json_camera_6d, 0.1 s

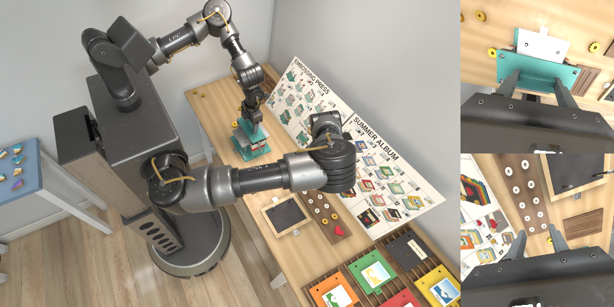R 318 63 986, 3 54 84, -94 30 -16, 46. L 97 -128 1123, 4 54 84, 44 74 -50, 67. Base. Camera 1027, -4 -54 -84
{"right": {"position": [0.318, 0.063, 0.986], "rotation": [0.343, 0.783, -0.519, -0.939, 0.305, -0.162], "gripper": 0.046}, "left": {"position": [0.097, -0.128, 1.123], "rotation": [0.897, -0.388, 0.210, 0.439, 0.744, -0.503], "gripper": 0.067}, "base": [0.000, 0.000, 0.000]}

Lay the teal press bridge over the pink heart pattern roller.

{"right": {"position": [0.318, 0.063, 0.986], "rotation": [0.343, 0.783, -0.519, -0.939, 0.304, -0.162], "gripper": 0.046}, "left": {"position": [0.097, -0.127, 1.124], "rotation": [0.898, -0.388, 0.210, 0.439, 0.745, -0.503], "gripper": 0.079}, "base": [0.000, 0.000, 0.000]}
